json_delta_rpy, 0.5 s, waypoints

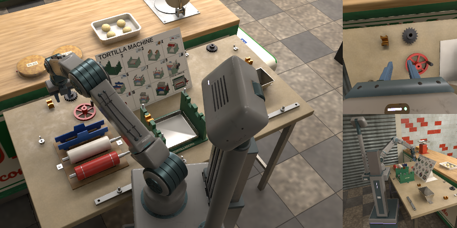R 439 -525 924, 6 -15 -99, -93 -37 0, 40. Base. Camera 159 596 2103, -11 -64 -76, -99 13 4

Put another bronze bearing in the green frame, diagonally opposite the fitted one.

{"arm": {"position": {"x": 74.4, "y": -36.6, "z": -41.7}, "rotation": {"roll": -2.1, "pitch": -1.0, "yaw": 0.0}}, "base": {"forward": -0.1, "left": 0.0, "turn_left": 0.0}}
